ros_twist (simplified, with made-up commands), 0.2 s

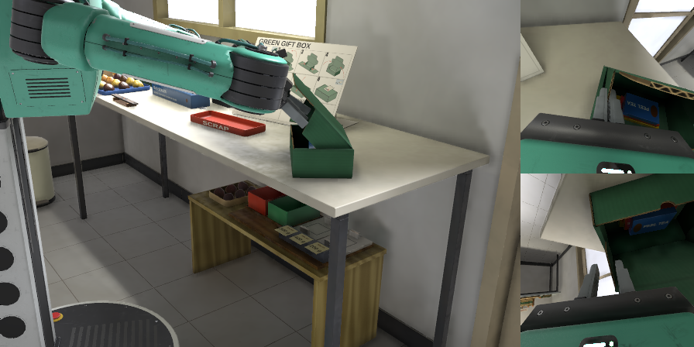R 613 -82 150, 70 -17 -70, 27 96 3, 28. L 681 118 126, 82 -17 -55, -16 -99 7, 2. Base. Camera 255 -1302 483, 19 92 -35, 98 -20 0

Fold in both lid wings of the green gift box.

right_twist: {linear: {x: -0.071, y: -0.176, z: 0.038}, angular: {x: -0.03, y: 0.04, z: 0.06}}
right_gripper: {position: 0.028}
left_twist: {linear: {x: 0.000, y: 0.000, z: 0.000}, angular: {x: 0.00, y: 0.00, z: 0.00}}
left_gripper: {position: 0.000}
cmd_vel: {linear: {x: 0.000, y: 0.000}, angular: {z: 0.00}}
